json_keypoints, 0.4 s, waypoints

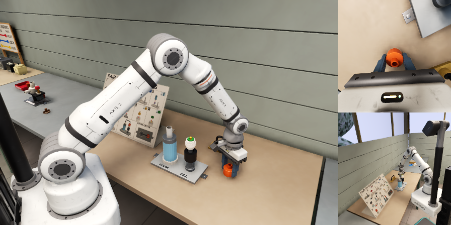R 623 -71 22, -1 1 -100, -6 100 1, 45. Base. Camera 97 -591 679, 40 78 -48, 88 -46 -3
{"arm": {"points": [623.8, -71.3, 142.1, 624.9, -102.9, 21.9, 621.1, -38.2, 22.3]}, "base": [0.0, 0.0, 0.000]}

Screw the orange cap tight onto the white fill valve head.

{"arm": {"points": [614.2, -63.9, 198.4, 628.2, -89.7, 78.1, 598.2, -36.8, 78.6]}, "base": [-0.2, 0.0, 0.000]}
